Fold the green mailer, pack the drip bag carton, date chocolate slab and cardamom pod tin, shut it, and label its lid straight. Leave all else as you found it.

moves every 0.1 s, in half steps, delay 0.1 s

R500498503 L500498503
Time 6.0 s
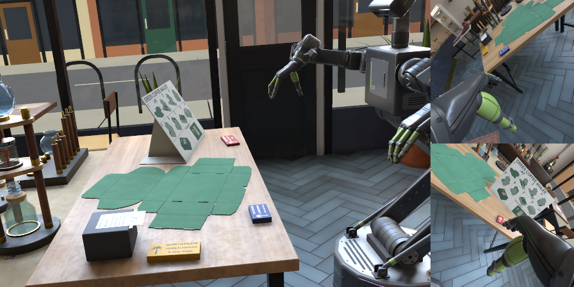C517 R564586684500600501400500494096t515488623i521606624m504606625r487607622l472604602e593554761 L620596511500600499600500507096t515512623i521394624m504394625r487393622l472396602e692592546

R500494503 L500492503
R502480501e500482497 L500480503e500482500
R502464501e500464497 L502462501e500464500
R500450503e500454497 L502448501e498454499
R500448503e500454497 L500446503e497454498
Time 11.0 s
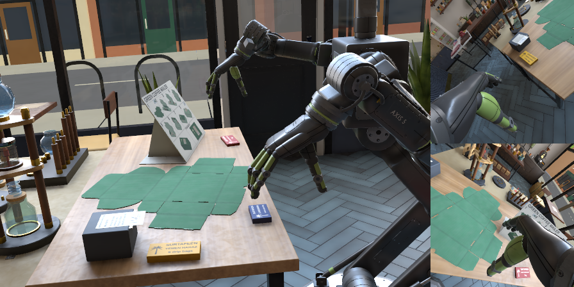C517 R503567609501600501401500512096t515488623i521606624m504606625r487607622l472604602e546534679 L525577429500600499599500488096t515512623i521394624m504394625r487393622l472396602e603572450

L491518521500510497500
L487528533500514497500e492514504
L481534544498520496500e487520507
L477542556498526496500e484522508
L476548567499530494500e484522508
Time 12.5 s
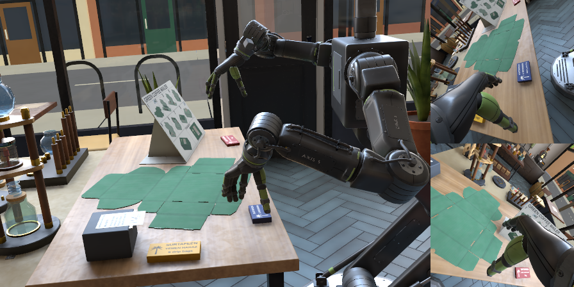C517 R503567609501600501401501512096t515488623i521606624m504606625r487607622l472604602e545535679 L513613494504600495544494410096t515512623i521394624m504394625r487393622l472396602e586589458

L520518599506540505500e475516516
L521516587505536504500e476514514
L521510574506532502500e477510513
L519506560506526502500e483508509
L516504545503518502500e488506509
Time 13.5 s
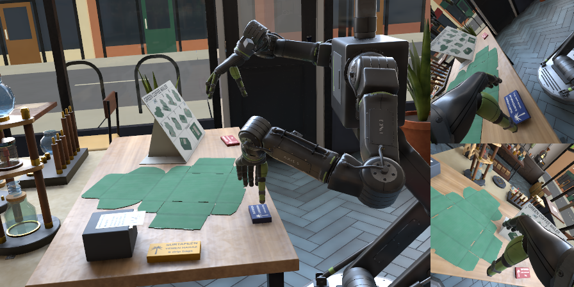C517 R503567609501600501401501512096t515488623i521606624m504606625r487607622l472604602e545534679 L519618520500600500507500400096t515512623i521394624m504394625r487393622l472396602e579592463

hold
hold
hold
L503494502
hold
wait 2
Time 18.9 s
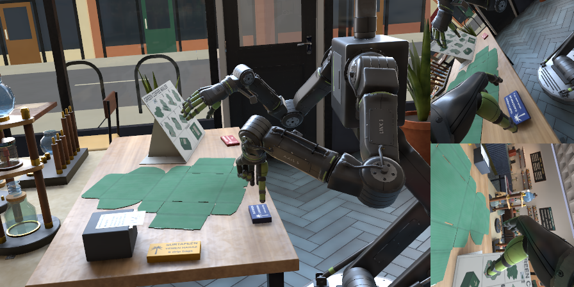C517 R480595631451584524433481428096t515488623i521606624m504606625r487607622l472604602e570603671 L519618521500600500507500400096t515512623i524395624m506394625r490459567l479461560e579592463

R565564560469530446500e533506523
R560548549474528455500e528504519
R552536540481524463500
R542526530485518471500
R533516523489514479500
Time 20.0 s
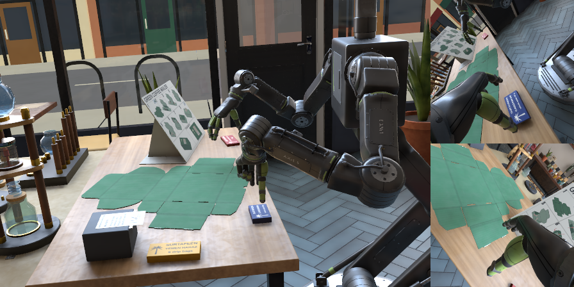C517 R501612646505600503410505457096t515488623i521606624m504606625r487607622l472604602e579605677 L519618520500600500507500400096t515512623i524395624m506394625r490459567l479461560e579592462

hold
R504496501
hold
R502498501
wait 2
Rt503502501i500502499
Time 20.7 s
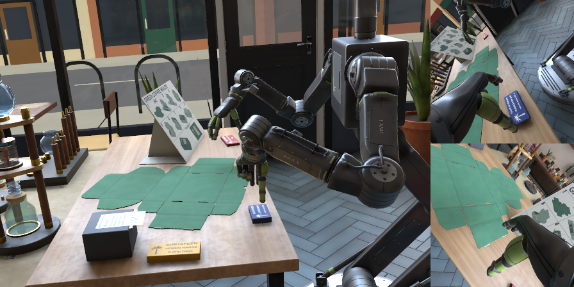C517 R501612647505600503410505457096t515488623i521606624m504606625r487607622l472604602e579605677 L519618520500600500507500400096t515512623i524395624m506394625r490459567l479461560e579592462

Rt530521502i501510496m500507499r500502499
Rt556551491i503526485m500518496r499512496l498503498
Rt556579471i505534477m500532489r497520491l494509493
Rt523590454i505529477m500537480r495533480l490515487
Rt491570459m500525485r496525482l490518483
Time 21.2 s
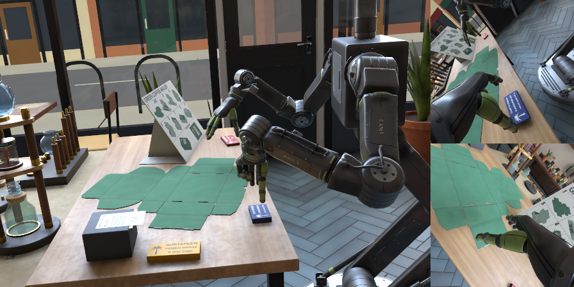C517 R501612647505600503410505457061t580562600i525637605m504638615r485628613l467610598e579605677 L519618520500600500507500400096t515512623i524395624m506394625r490459567l479461560e579592462

Rt479540476i501506493m501512491l493512488
Rt484516492i500502497m501506494r499505494
Rt492506497l499503496
Rt495503499i500501499m500503496 L503508500
Rt497502499i500500499 L504530501
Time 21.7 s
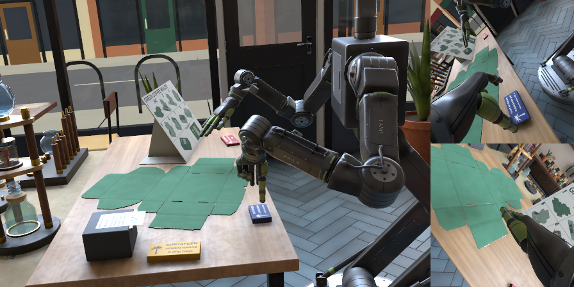C517 R501612647505600503410505457029t558603575i526641600m505653602r482642602l460623585e579605677 L519618520500600500507500400096t515512623i524395624m506394625r490459567l479461560e579593463

Ri500501499 L504546501500502500500
Ri500501498r500503496 L503552500
Ri500502497 L504546498
Rt501500500i501503497 L503536500
Ri501503497 L502522501
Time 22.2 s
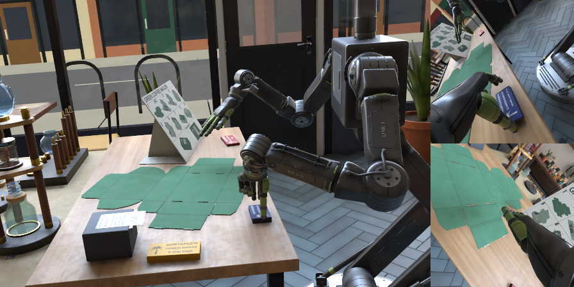C517 R501612646505600503410505457029t556604575i526642600m505653602r483642602l460623585e579605677 L519631520500600500506500400096t515512623i524395624m506394625r490459567l479461560e583596464

L502510501
Rt498501500i500501498
Rt499501500
hold
Rt501500500i500501498 Lt500490501i500514501m500511500
Rt501500500 Lt500488501i500515501m500512500
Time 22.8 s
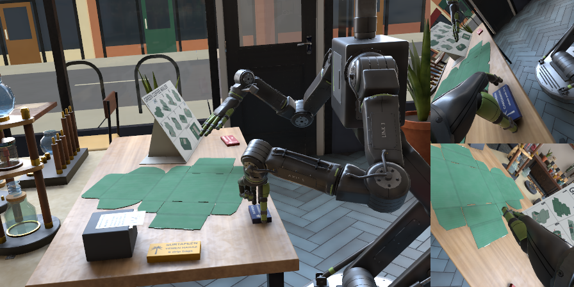C517 R501612647505600503410505457029t555604574i527642599m505653602r483642602l460623585e579605677 L519633520500600500506500400096t515512623i524395624m506394625r490459567l479461560e583596465

Rt499500500 Lt500488501m500512500
Rt499500500 Lt500497500i500498500m500505500
Lt500496501i500502500m500501500
Lt500489502i499506501m500503500r500500498l500500499
Lt500482502i499510501m500507500r500500497l500500497
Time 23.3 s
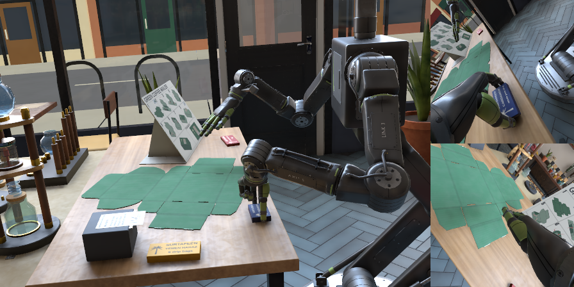C517 R501612647505600503410505457029t555604574i527641600m505653602r483642602l460623585e579605677 L519633520500600500506500400082t515503624i524406625m506406625r490459567l479461560e583596465

Lt501479501i499510501m500509500l501500497
Li499511501r500500497
Lt501481500r500500497l501499498
Ll500500498
Lr500500497l500500498
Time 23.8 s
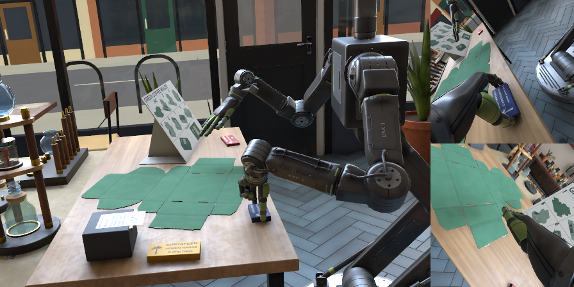C517 R501612647505600503410505457029t556604574i527641600m505653602r483642602l460623585e579605677 L519633520500600500506500400080t515501625i524406626m506406625r490459562l479460556e583596465

Lr500500497l500500498
L502492501
L502482501r500499497l500499498
L501472486
L500466452
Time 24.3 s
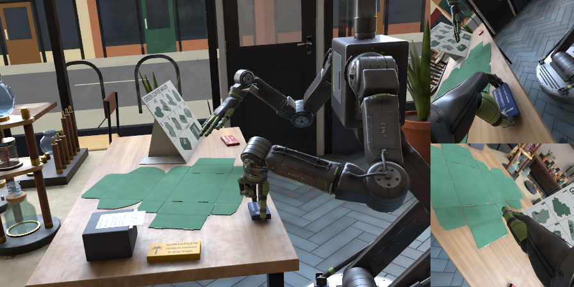C517 R501612647505600503410505457029t556604574i527641600m505653602r483642602l460623585e579605677 L519629519500600500506500400080t515501624i524406626m506406625r490459558l479459553e583595464

L499472423r499499498l500499498
L497486409e520472478
L496496404e519478482
L496498404e515478484
L496504414
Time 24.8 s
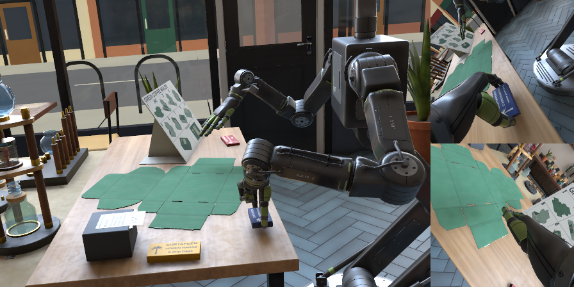C517 R501612646505600503410505457029t556604574i527641600m505653602r483642602l460623585e579605677 L518626495500600501506501400080t515501624i524406626m506406625r490458556l478458551e588588457

L497516432
L499524456
L500524480
L501518498
L502510504
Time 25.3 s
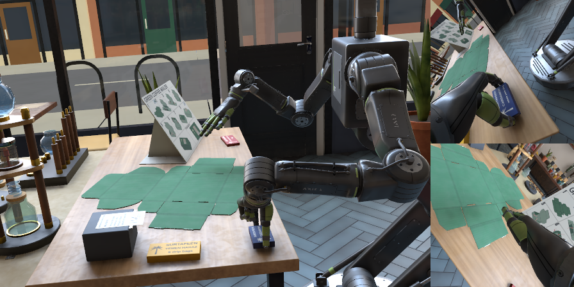C517 R501612646505600503410505457029t556604574i527641600m505653602r483642602l460623585e579605677 L517632484500600500506500400080t515501624i524406626m506406625r490458556l478458551e589587457

L503504502
hold
L502498501
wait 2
Lt500490501i500506501m500505500r500499500
Lt500499500i500501500m500501500r500500499
Lt500502500i500498500m500498500r500501500
Lt500504500i500496500m500496500r500501500
Lt500508499i500491499m500490500r500501502l500501501
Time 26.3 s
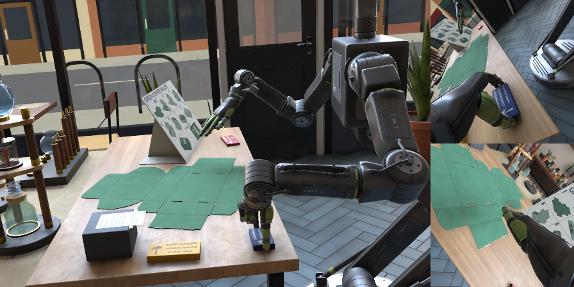C517 R501612646505600503410505457029t556604574i527641600m505653602r483642601l460623585e579604677 L518632485500600500506500400085t515504624i524404626m506404625r490459556l478458551e589588457

Lt500510499i500491499m500489500r500501503l500501504
Lt500507499m500492500r500501507l501502504
Ll500500504
Ll500500502
Lr500500502l500500502
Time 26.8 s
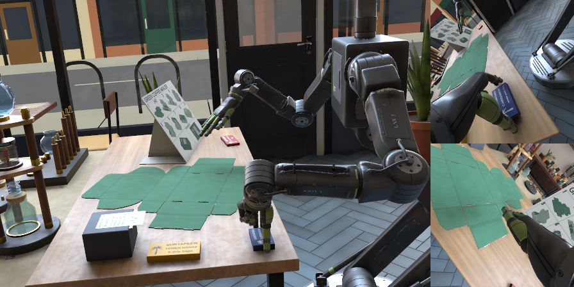C517 R501612646505600503410505457029t556604574i527641600m505653602r483642601l460623585e579604677 L518632485500600500506500400096t515513623i524395624m506393626r490460563l478460556e589588457

Lr500500502
Li500499500r500500502l500500502
L502488501r500500502
L502468501l500500502
L502446501r500500501l501500501
L502432501
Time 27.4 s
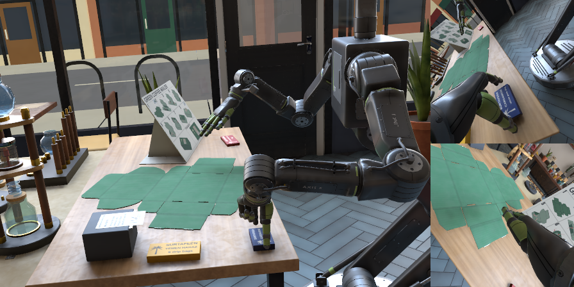C517 R501612646505600503410505457029t556604574i527641600m505653602r483642601l460623585e579605677 L517626485500600500506500400096t515513623i524395625m506393626r490460566l478460559e588585456

L485440513498488499500l501501501
L445470538498464499500
L415496558497446498500
L406506566497440498500
L405506568497440500500
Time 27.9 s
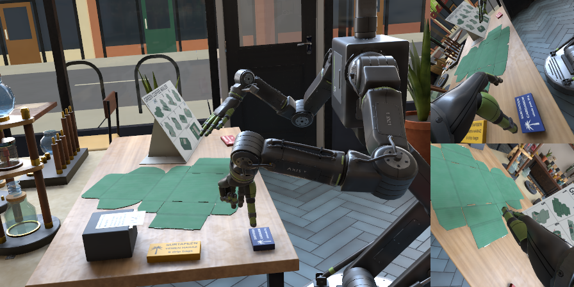C517 R501612646505600503410505457029t556604574i527641600m505653602r483642601l460623585e579604677 L502620495503600498539497408096t515513623i524395625m506393626r490460566l479461560e578586458

L406504566496440502500
L404504565497438500500
L404504565497438500500
L422502556496450502500
L461498531498474503500
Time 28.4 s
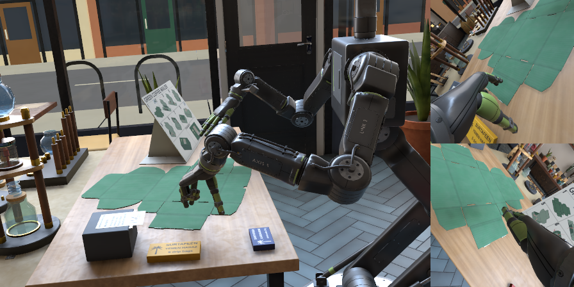C517 R501612647505600503410505457029t556604574i527641600m505653602r483642601l460623585e579604677 L477622511505600497581494441096t515513623i524395625m506393626r490460566l479461560e561593472

hold
L503498500
hold
L502500501500500500500t504498501i500497499
Lt531479502i501488495m500493499r500500502l500500501
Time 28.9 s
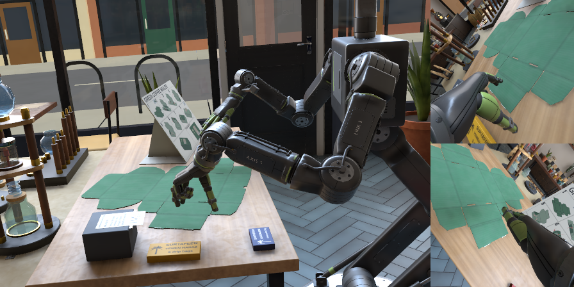C517 R501612647505600503410505457029t556604574i527642600m505653602r483642601l460623585e579605677 L476622512504600497583495444096t515513623i524395625m506393626r490460566l479461560e560593473

L502498501t556449491i501478488m500477494r499493531l500501511
Lt556421471i503465475m499463484r494454554l493482538
Lt523409454i502475480m498467483r493409538l483443541
Lt488427458r494405505l478420516
Li500495494m499490492l485436493
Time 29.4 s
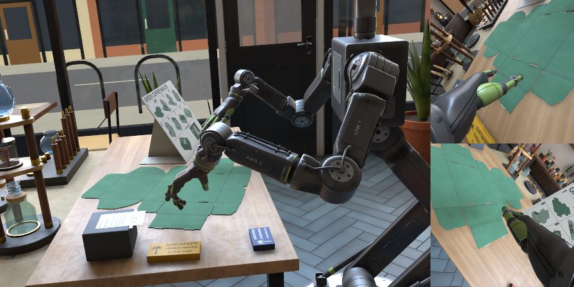C517 R501612647505600503410505457029t556604574i527642599m505653602r483642601l460623585e579605677 L476622512504600497583495444039t575413582i526363604m504354609r484381616l463412605e560593473

Li501494493m500493493r499479486l493467481
Lt492495498r500491491l502490491
R503516500 Ll502495494
R501554498 Ll502497497
R500584497 L497518500t500500501i500497496
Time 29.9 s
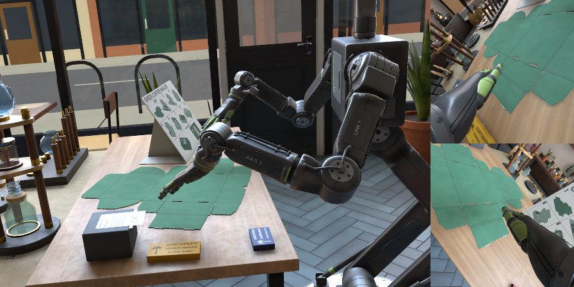C517 R501617646505600503410505457029t556604574i527642599m505653602r483642601l460623585e581606676 L476622512504600497583495444028t556396574i527359600m504347602r483356598l460378586e560593473

R500594497 L490558500t501500500
R501582498 L488578499
R503560500 L494562498t498499500
R502540501 L500540500t499500500
R502534501 L503534500
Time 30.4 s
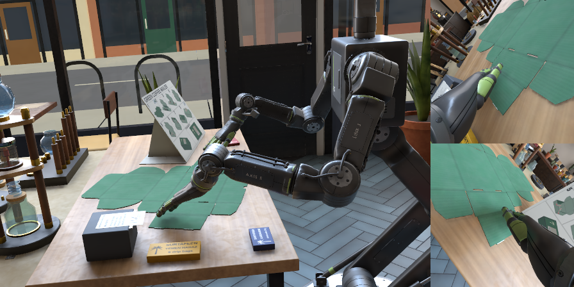C517 R501637646505600503410506457029t556604574i527642599m505653602r483642601l460623585e589611673 L474637511505600497583494444028t555396574i526359600m504347602r483355597l460377585e561598476

R502528501 L502526501t501500500
R503516500m500499502 Lt501500500
Ri500501498m500499502r500502497 L502512501i500498497
R500508500499498494500i500501498r500502497 Lt499500500i501498497m500503504
R506508502i500501497m500497504 L514510501496498495500t501500500i501498496
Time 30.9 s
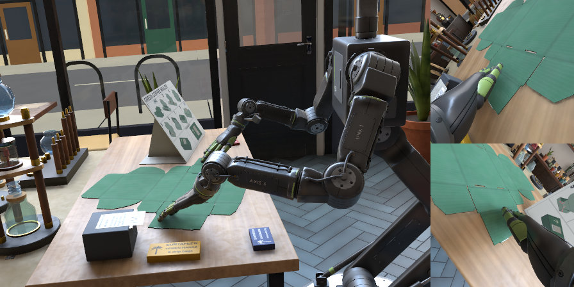C517 R501640646502600501410502456030t556604574i526642599m504655599r482644599l460623585e591612673 L474640511502600498583498444030t556396574i526358599m504344599r483355597l460377585e563599476

R518508506502494494500r500502496 L540510503496494495500t499500500i501498496m500504505
R530506510502490494500i501502496r500502496 L572508505498492493500i501499496m501505506
R542506515502488494500i501501496m501497504r500501496 L596508506498490493500r500500501e572508470
R549506515502486494500 L612508509498488493500m502507508e584504469
R553504516502484494500i501498500m501496505r501498499 L622506509498486493500i500500499e592498470
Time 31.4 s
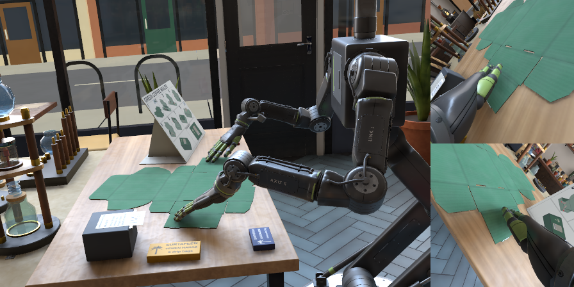C517 R507640648502600502413502451032t556604574i526644596m503657597r482646597l460623585e595611676 L489640512501600498587498451032t555396574i527356595m503342597r482354596l460377585e574600471

R553504516502484494500i501500499m502495506r500500499 L628506511498486493500i500501503m503508509r500501501e598490472
R552504518502484494500i500499503m502494507r500501501 L629506514499486492500m503508510e600490482
R551504516502484494500i500500501m502493508 L624506513499486492500i500502504r500501501e599488490
R547504514502486494500i499499503m502492509r500500502 L616508514497488490500i500500501m503509510r500501501e597490499
R544504511502486494500i499499501m503491510 L603508511497490490500m502510511r499500499
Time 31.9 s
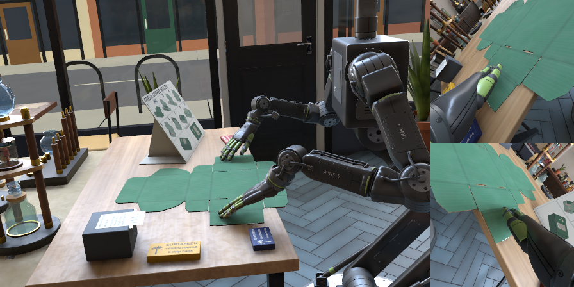C517 R521640653502600502421503438031t556604574i527643597m503657598r482646596l460623585e609607683 L524640516501600499593499464031t555396574i527357597m504344599r482355598l460377585e608598466

R538504509502488494500i499500501m503490510r500499501 L588508510499490492500i500499499m502511511
R528506506502492494500i500501499m503490510 L565508507499492492500m502510511
L533508503m502511511
Lm502511511r499499497
R502506501504498495500m502492509 Lr499499497
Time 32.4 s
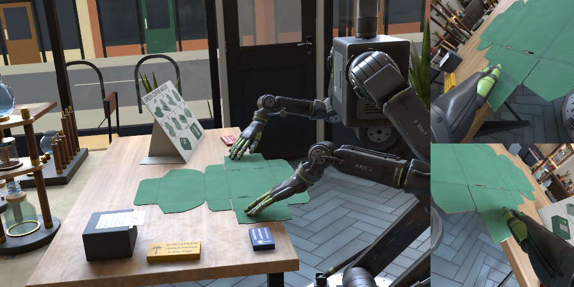C517 R526640654502600502425502434031t556604574i527644597m505655599r482645597l460623585e613605686 L536640518501600499595499469030t555396574i527356597m505345600r483356599l460377585e621596468

Lm501511512r499498496
Rm502492510 L506510499m501511512r499497494
R493500492497498498500m502490511 L495504504501500498500m501512512r499496493
R477486474487498507500m502489512 L471490515507500511500m501512512r499496492
R484472455485492506500m502490510 L440484512512510514500r500497496
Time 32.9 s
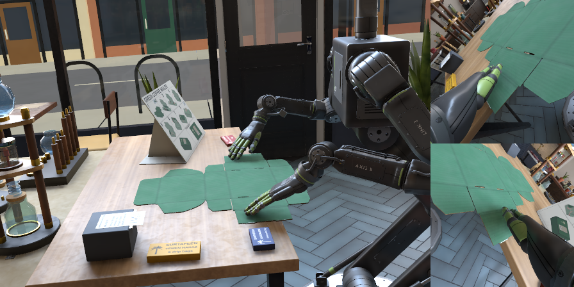C517 R524639652498600497425496434027t556604574i527644596m505648608r482645597l460623585e613606684 L534639519496600502595504469027t555396574i527356597m504353608r482354596l460377585e622597469

R521460443501478493500m500498502e473500502 L409490493512528507500m502507506
R555454436513468480500m498506494e463488515 L391494474508540499500m500494494r501502503
R567454433520464475500m498508492e451484515 L386496465508542496500m499491492
R572468440515456481500m499507493e464488510 L385496462508542499500m499490491e376456470
R577496446501442498500m500504496 L384494461508542499500m499495494r500501501e387492506
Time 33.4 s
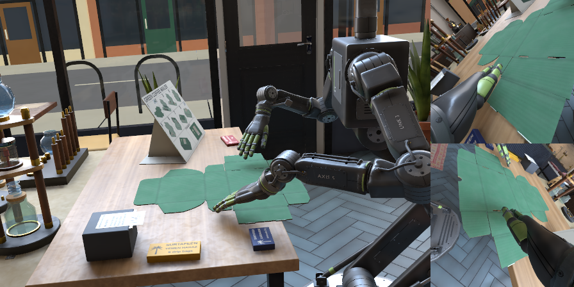C517 R537628635511599507448511415029t556604574i527644596m504652604r482645597l460623585e604604686 L507638514498599512580509440029t555396574i527356597m505349605r483355597l460377585e592587457

R580518448490434510500 L386492465507544501500e390522534
R578524449486432512500 L391490471509542502500
R564520456487442510500 L403496475509542505500
R536512477491468505500 L422506473507544513500
R512504494 L442514470505544519500
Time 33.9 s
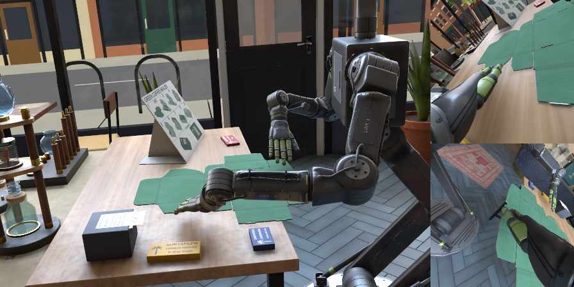C517 R554633624500600500496500400030t556604574i527644596m505654602r482645597l460623585e612604687 L480638506501598520549517415030t555396574i527356596m504347602r483355597l460377585e562592470

L454518472506540522500
L460516474505536519500
L475510483503524512500
L491502493501510506500
hold
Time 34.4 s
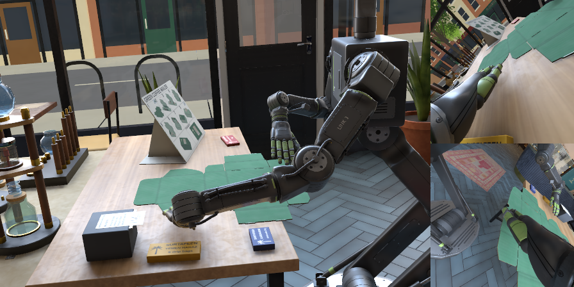C517 R554633624500600500496500400030t556604574i527644596m505654602r482645597l460623585e612604687 L471641501494596526522526406030t555396574i527356596m504347602r483355597l460377585e546588480

hold
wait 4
R502500501
hold
hold
R500510503 L499510507
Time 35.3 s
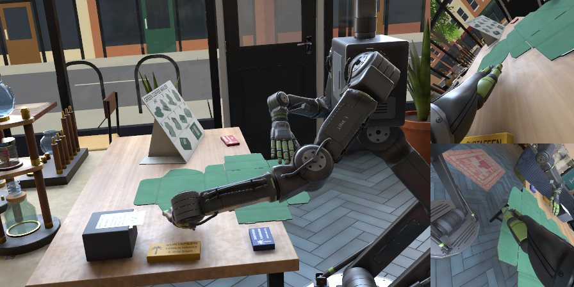C517 R554634624500600500496500400030t556604574i527644596m505654602r482645597l460623585e612604687 L471641501494597525522526406030t555396574i527356596m504347602r483355597l460377585e546588480

R500524503 L499520514
R500530503502498501500 L499516514
R500528503 L499504504499500502500
R500526503
R500528503500500503500m500501498
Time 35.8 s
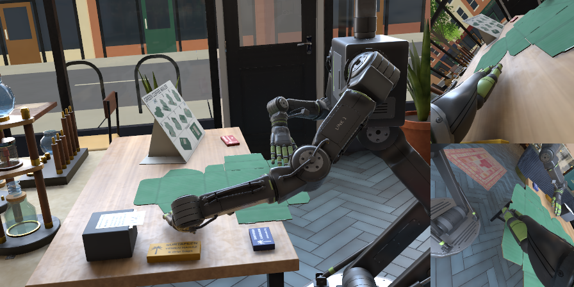C517 R554640624500600500497500400031t556604574i527644596m505654601r482645597l460623585e614604686 L470645503494597525522526406030t555396574i527356596m504347602r483355597l460377585e545589482

R499528502500500513500m499501499
R499524502500500520500m499500500e536502493
R499512502501500516500m499498502
Rr500499501
Rm499497503 L502498501
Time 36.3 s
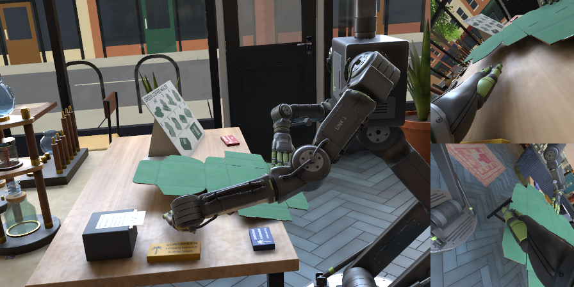C517 R553646624489599500498499400031t556604574i527644596m505655600r482645597l460623585e619605685 L471645502494597525522526406030t555396574i527356596m504347602r483355597l460377585e545589482

R502500501500500500500r500499501
hold
Rm500497503
hold
hold
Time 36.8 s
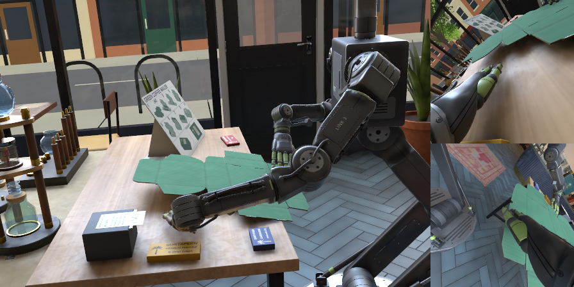C517 R553646624489599499498499400030t556604574i527644596m504654601r482645597l460623585e619605685 L471645503494597525522526406030t555396574i527356596m504347602r483355597l460377585e545589482

Rm500497503
Rm500497504 L502498514
L499498537
L498498554
Rm500499502 L499496560
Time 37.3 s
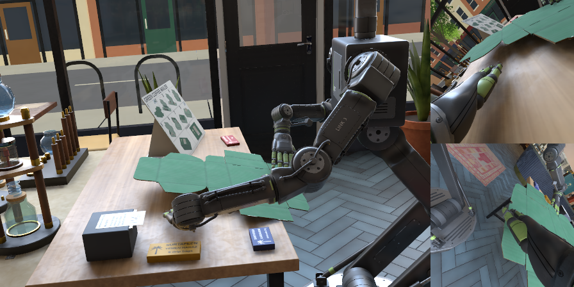C517 R553646624489599499498499400030t556604574i527644596m504652603r482645598l460623585e619605685 L470645507494597525522526406030t555396574i527356596m504347602r483355597l460377585e546592483

Rm500499501 L499498563
L497498569
Rm499497503 L498496574
Rm499499500 L498498574
R502496501501500496500m499500500 L500498558
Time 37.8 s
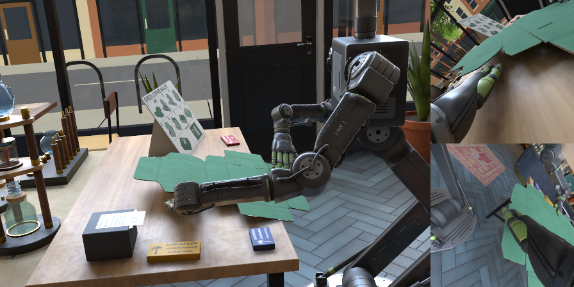C517 R553646624489599499498499400030t556604574i527644596m504652603r482645598l460623585e619605685 L469645526494597525522525406030t555396574i527356596m504347602r483355597l460377585e547596488

R502488501501500488500 L501498528
R503480500501500486500
R504472498501502488500
R504464498501500493500m501501499 L501496498
R502454501 Lm500500501
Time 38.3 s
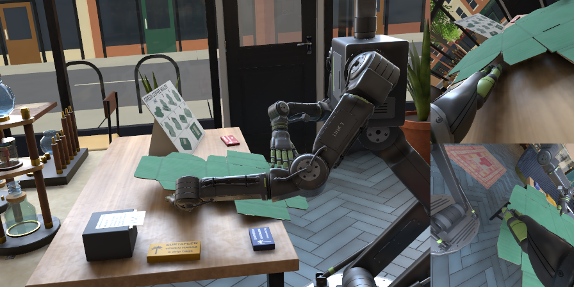C517 R553641624499600500497500400030t556604574i527644596m504653603r482644598l460623585e614604686 L469645531494597525522525406030t555396574i527356596m504347602r483355597l460377585e547597490

R483452499
R451454498
R442468490497512500500
R456490481492534501500 Lm500500499
R476506476488548503500e533528470 Lm500499499
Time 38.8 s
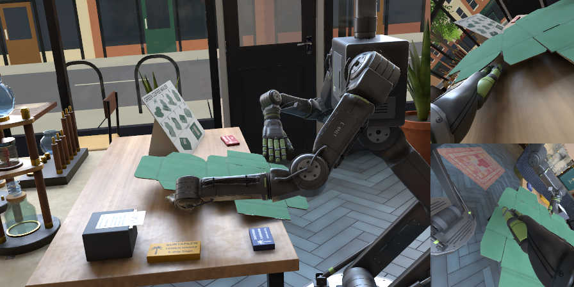C517 R544631623499600499491499400030t556604574i527644596m505653602r482644598l460623585e605606684 L469645531494597525522525406030t555396574i527356596m504347603r483355597l460377585e547597489

R484510475488552506500e547530463 Lm500499499e498494496
R483512477488554506500e547528458
R480512474488554506500e547530453
R485520481492540504500e541524456
R495534491496518502500e532512472
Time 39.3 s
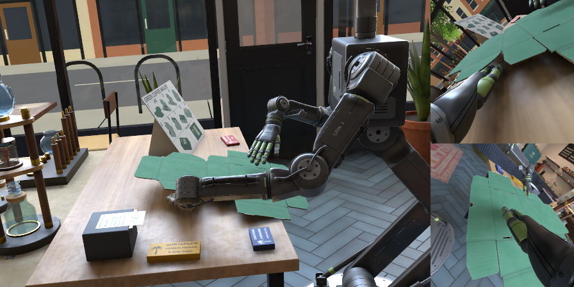C517 R538635616493599489446487417030t556604574i527644596m505653602r482644598l460623585e616614673 L469645531494597525522526406030t555396574i527356596m504346602r483355597l460377585e547596489

R501542498
R502540501
R502532501 Lm499499499
R503530500 Lm500501500
R503528500 L503486512503502510500i500500499
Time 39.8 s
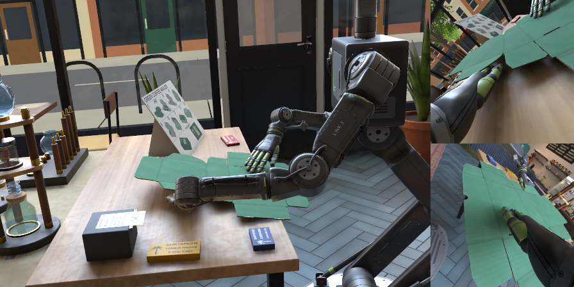C517 R537644615490599488443485419032t556604574i527644596m505656598r482646595l460623585e621614671 L469645531494597525522525406030t555396574i527356597m504345601r483355597l460377585e547596489

Rr500498502 L506468532509504525500m500501500
Rr500498503 L512456537514508534500i500500499
Rm499495506r500498503 L520458523519512537500i500499500
Rm499494507 L524462518520518536500i500500501
Ri500498502m499493508r499495506 L524466524519524535500i501500500m500500501
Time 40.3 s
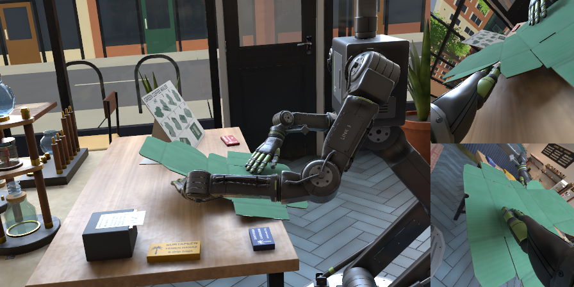C517 R537645615487598485443481420033t556604574i527645596m505659595r483650591l460623585e623614671 L471636538472589536507540409030t555396575i526356597m504347601r483355597l460377585e556602486

Ri500499501m498490512r499495507l499500500 L525468537515528537500t500499499i501499499m500501502
Rm497490512r498494508l500499501 L524472544509532537500i501499498m500500501
Rm496489512r497493509l499500500 L522474547502534537500t500500499i502499498
Rm495489512r497493509l500501498 L520474549496536538500t502500500i501500500
Rm495491511r496492509l500500499 L522474547489536537500t503501500i502498498
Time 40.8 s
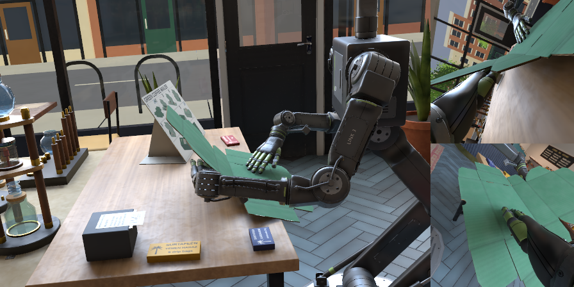C517 R537645615486598484444479420031t556604574i527643597m507656598r484649593l460623585e623614671 L477627548457573553468543416028t553395575i526358598m504346602r483355597l460377585e557605489

Rm495491510l500500499 L523474548483534538500t502500499
R500518503510502487500m494490511r496493508l500501499 L526474548479534540500t504500497i500499498
Rm494489512r496492508 L528474542475536539500t503499497i500500499
Rm495489512r497492508 L533476533474530540500i500499498
Rm495488512r498492508l499501498 L537482524475516542500t501499497i500499498
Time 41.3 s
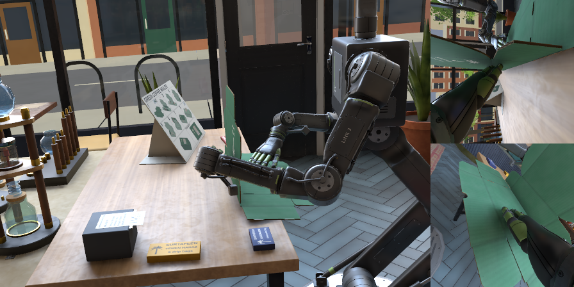C517 R537645614487598485444480419031t556604574i527644596m505655600r481644598l460623585e622614671 L482620560449565556432510427029t557397574i526358598m504346602r483355597l460377585e554603489

Rr499494506 L543490516480506542500t500499499i501499499
Rm495489511l500501499 L543496513483502545500t499500501i503500500
Rm496489511r500495505l500501499 L542502507484496541500t499500502
R499514507 L542508502484488531500i505500501
Rr501496504l500501498 L531506499488486519500t500500501i505501501
